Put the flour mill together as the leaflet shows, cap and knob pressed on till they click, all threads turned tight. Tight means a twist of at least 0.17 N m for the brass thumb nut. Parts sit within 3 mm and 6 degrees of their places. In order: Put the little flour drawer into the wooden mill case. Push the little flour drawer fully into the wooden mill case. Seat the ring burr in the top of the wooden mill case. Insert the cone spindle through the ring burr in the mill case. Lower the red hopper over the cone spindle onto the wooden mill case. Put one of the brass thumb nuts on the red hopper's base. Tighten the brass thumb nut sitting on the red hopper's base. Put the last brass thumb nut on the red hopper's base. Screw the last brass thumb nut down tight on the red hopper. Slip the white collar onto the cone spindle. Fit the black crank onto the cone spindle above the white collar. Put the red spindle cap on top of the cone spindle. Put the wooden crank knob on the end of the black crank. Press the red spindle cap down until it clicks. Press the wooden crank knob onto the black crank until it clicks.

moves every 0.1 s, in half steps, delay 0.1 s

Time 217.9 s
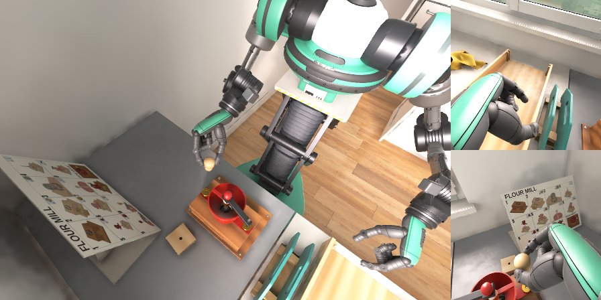C556 R496624322505577436401495486013t515526624i515564625m507545563r489542556l478541551e517644425 L589638273429570501502501600024t515480624i515426625m506457574r490460566l478461560e675634359

R570490420500484500500e467466440
R570500420502484500500e465460442
R572512420502484500500e465454444
R568520422502484500500e467452448
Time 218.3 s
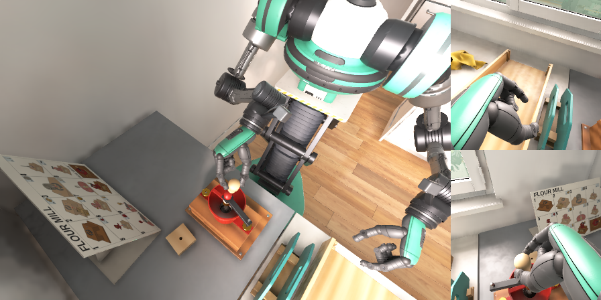C556 R512623305511578438403494475013t515526624i515564625m507545563r489542556l478541551e510636411 L589638273429570501502501600024t515480624i515426625m506457574r490460566l478461560e675634359

R558528433502486500500e482462457
R545534449500490500500e502482470
R526534470500494500500
R509532489
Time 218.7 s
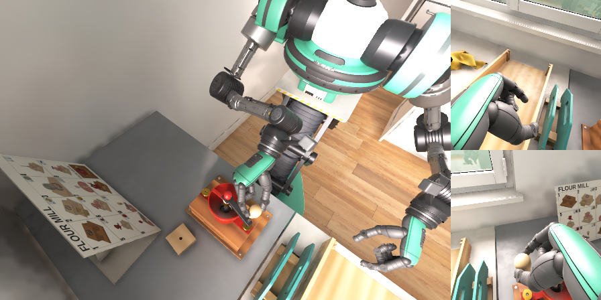C556 R523629292516579440406494467013t515526624i515564625m507545563r489542556l478541551e506628401 L589638273429570501502501600024t515480624i515426625m506457574r490460566l478461560e675634359

R500520500
hold
hold
hold
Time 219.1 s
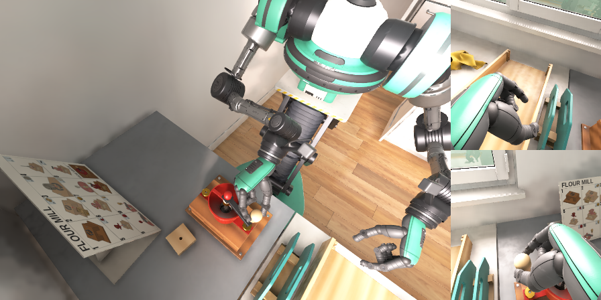C556 R523633292516579441406494466013t515526624i515564625m507545563r489542556l478541551e508629402 L589638273429570501502501600024t515480624i515426625m506457574r490460566l478461560e675634359

R494500500498498498500
R490502499498500496500
R492502500498500496500
R496502500
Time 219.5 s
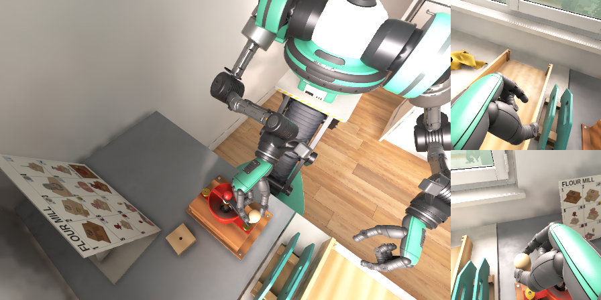C556 R522633292518578440406495466013t515526624i515564625m507545563r489542556l478541551e507630402 L589638273429570501502501600024t515480624i515426625m506457574r490460566l478461560e675634359

R498508500
R498514500
R498518502
R498518502
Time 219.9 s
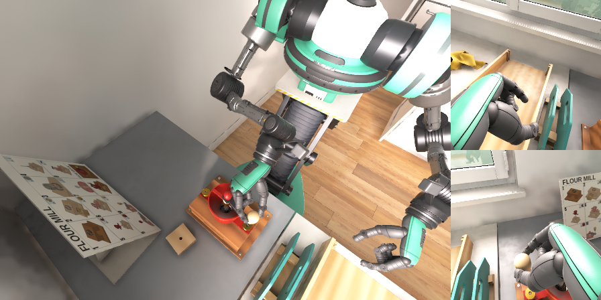C556 R522635292518578439406495466013t515526624i515564625m507545563r489542556l478541551e507630403 L589638273429570501502501600024t515480624i515426625m506457574r490460566l478461560e675634359

hold
R500502500
R500500500
hold
R498500498
R485498491502500500500
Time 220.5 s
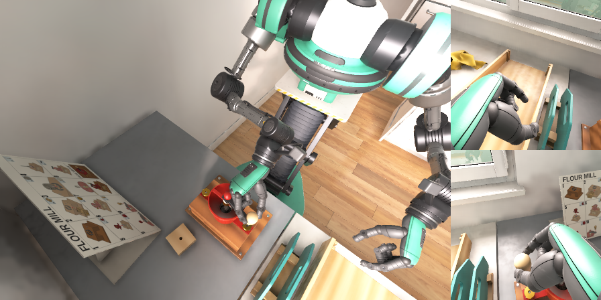C556 R522637292518578439406495466013t515526624i515564625m507545563r489542556l478541551e507631405 L589638273429570501502501600024t515480624i515426625m506457574r490460566l478461560e675634359

R471498482504500498500
R455498477506500496500
R447498479506500494500e483478487
R443498485506502494500
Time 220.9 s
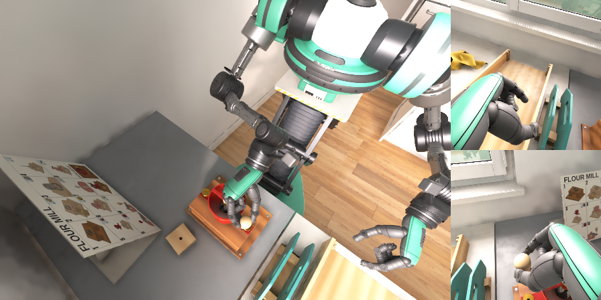C556 R516637288519579442406498466013t515526624i515564625m507545563r489542556l478541551e506629402 L589638273429570501502501600024t515480624i515426625m506457574r490460566l478461560e675634359

R440498493506502492500
R440500503504500492500
R441498511502500492500
R443500519500500492500
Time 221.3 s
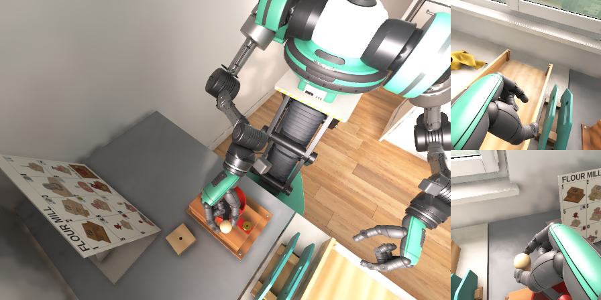C556 R504637287524580445406505466013t515526624i515564625m507545563r489542556l478541551e502626402 L589638273429570501502501600024t515480624i515426625m506457574r490460566l478461560e675634359

R445500525500500492500
R450500535498502492500e474500536
R456500541498502492500
R463500546496500492500
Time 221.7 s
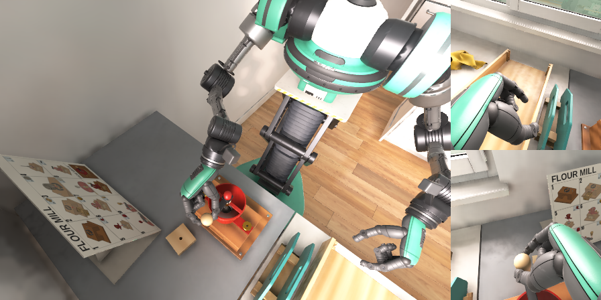C556 R492637292528578444406510467013t515526624i515564625m507545563r489542556l478541551e497626408 L589638273429570501502501600024t515480624i515426625m506457574r490460566l478461560e675634359

R469500552496500492500
R477500555494500494500
R485500557494500494500
R493502558494500494500
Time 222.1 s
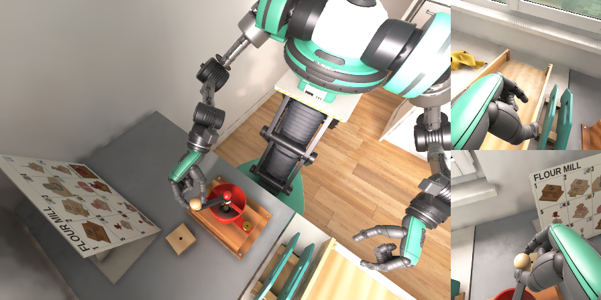C556 R485637302532574441407514467013t515526624i515564625m507545563r489542556l478541551e494628420 L589638273429570501502501600024t515480624i515426625m506457574r490460566l478461560e675634359

R501500560492500496500
R511500559492500498500
R517500555492500498500t503521494r500501500e500502568
R521502547492500500500e501500558
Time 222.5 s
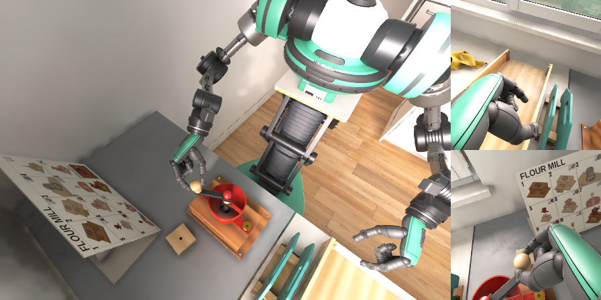C556 R485637315534570437407515466013t515526624i515564625m507545563r489542556l478541551e493630434 L589638273429570501502501600024t515480624i515426625m506457574r490460566l478461560e675634359

R520500537494500500500
R513500519
R504500506
hold
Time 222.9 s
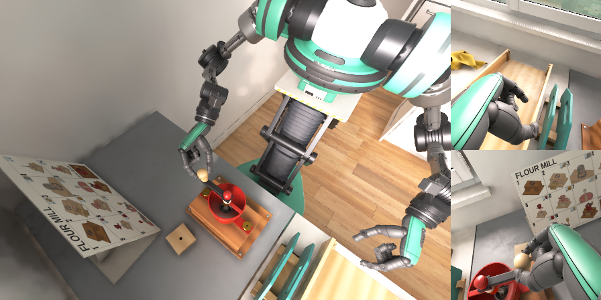C556 R489637323534567434407513466013t516526624i515564625m507545563r490543556l478541551e493630444 L589638273429570501502501600024t515480624i515426625m506457574r490460566l478461560e675634359

hold
hold
hold
Rt501511497i502490497
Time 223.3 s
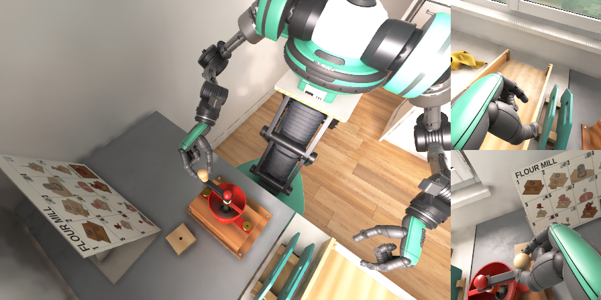C556 R489637323534567434407513466013t516526624i515564625m507545563r490543556l478541551e493630444 L589638273429570501502501600024t515480624i515426625m506457574r490460566l478461560e675634359

Rt500499500i500499500
Ri500501500
Rt500499500i500501500
Rt500499500i500502500
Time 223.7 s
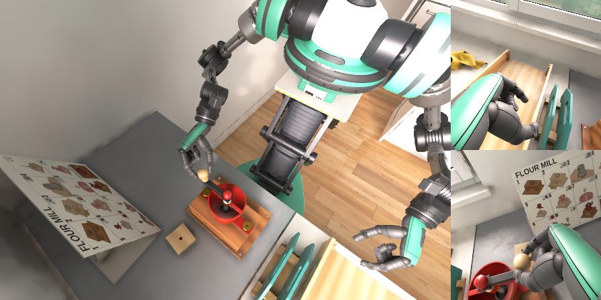C556 R489637323534567434407513466016t516524625i515565626m507545563r490543556l478541551e493630444 L589638273429570501502501600024t515480624i515426625m506457574r490460566l478461560e675634359

Rt500498500i500502500
Rt500493500i500508500m500499504r500498503l500499501
Rt500495500m500498507r500497504l501498505
Rt499498500m500498507r500498507l500499504
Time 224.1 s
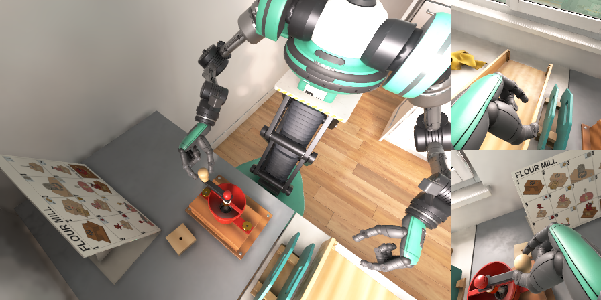C556 R489637323534567434407513466021t516521625i515569626m507545564r490542557l478541551e493630444 L589638273429570501502501600024t515480624i515426625m506457574r490460566l478461560e675634359

Rm500500506
Rm500500505r500500504l500500502
hold
R498492502r500500502l501500502
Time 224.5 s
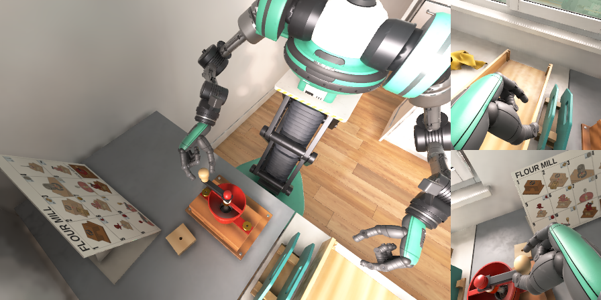C556 R489637323534567434407513466025t515519625i515575626m507543572r490540564l478540556e493630444 L589638273429570501502501600024t515480624i515426625m506457574r490460566l478461560e675634359

R498478504
R502466498504498504500l500500502
R509462485513496509500
R517470475521494515500l500500501
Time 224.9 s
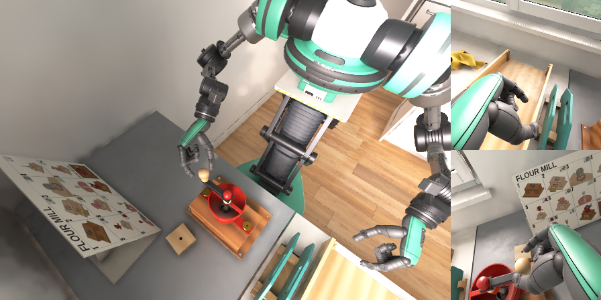C556 R489633323534568435407513465024t515519625i515575626m507543574r490540566l478540558e492629443 L589638273429570501502501600024t515480624i515426625m506457574r490460566l478461560e675634359

R522484467527492519500
R526494460529492518500l501499501
R526498460529492518500
R526498462527492521500
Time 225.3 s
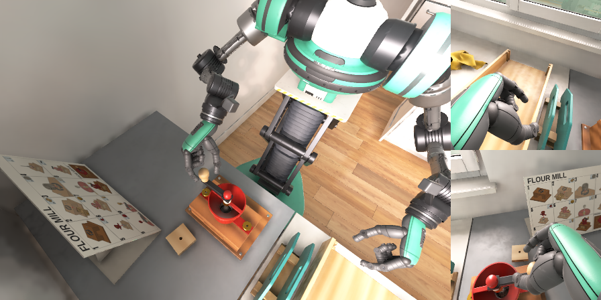C556 R493630317527582450408508462024t515519625i515575626m507543574r490540566l478539559e490626427 L589638273429570501502501600024t515480624i515426625m506457574r490460566l478461560e675634359

R526498462527492521500
R526498460527492519500
R526500460527490519500
R522508469523492517500
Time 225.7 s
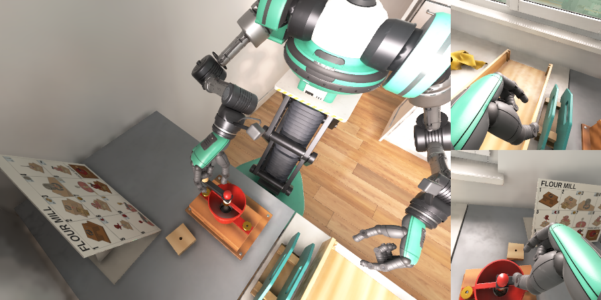C556 R498630309517594470409503458024t515519625i515575626m507543574r490540566l479539560e491620410 L589638273429570501502501600024t515480624i515426625m506457574r490460566l478461560e675634359

R515520481515496511500
R506520492
R500512500
hold
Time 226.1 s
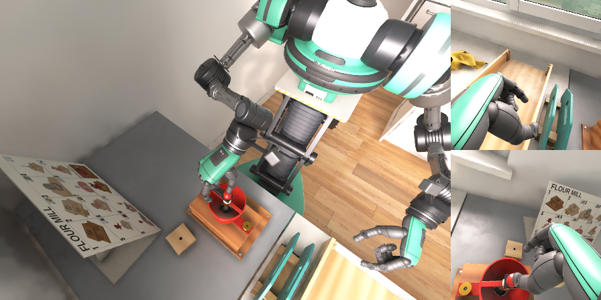C556 R501633305509598482411500454024t515519625i515575626m507543574r490540566l479539560e494617401 L589638273429570501502501600024t515480624i515426625m506457574r490460566l478461560e675634359

hold
hold
R500508500
R500516500e496500504
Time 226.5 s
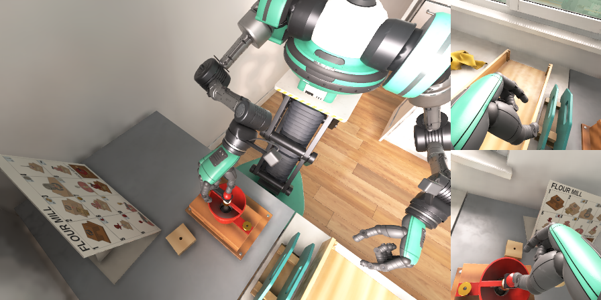C556 R501634305510598481411500455024t515519625i515575626m507543574r490540566l479539560e494618402 L589638273429570501502501600024t515480624i515426625m506457574r490460566l478461560e675634359

R500520500
R498520502
R500528502502500500500
R500534500
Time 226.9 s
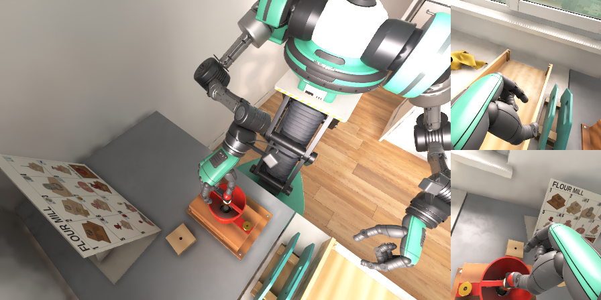C556 R501636305510598480411500455024t516520624i515575626m507543574r490540566l479539560e494618403 L589638273429570501502501600024t515480624i515426625m506457574r490460566l478461560e675634359

hold
hold
Rt497498501
Rt496498501
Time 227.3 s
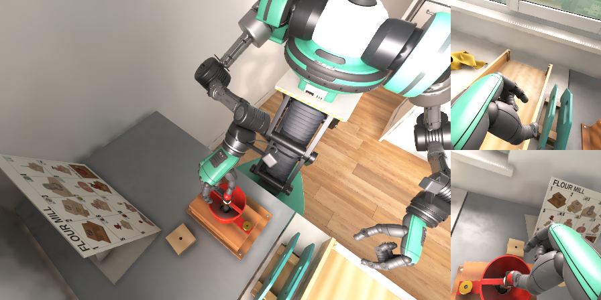C556 R502636305511598481411501454023t517520624i515575626m507543574r490540566l479539560e494618403 L589638273429570501502501600024t515480624i515426625m506457574r490460566l478461560e675634359

R498528498t496495501i500503500
R498514498t495488501i500508500
R498498500500500504500t495480500i500513500
R500480506495498510500t495476499i500513500
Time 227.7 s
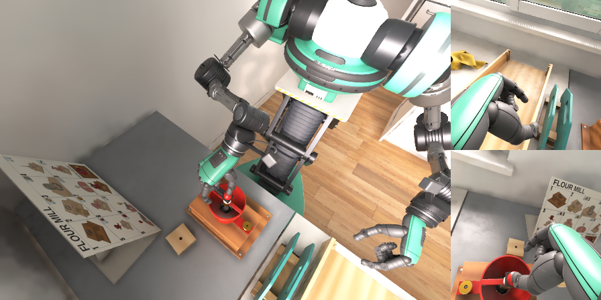C556 R501636305511598481411501455027t516518624i515578626m507543574r490540566l479539560e494618403 L589638273429570501502501600024t515480624i515426625m506457574r490460566l478461560e675634359

R503464516487498519500t499486499
R505472526481496525500t502499500
R506492530477496527500t503504501
R504504530478494529500t502504500
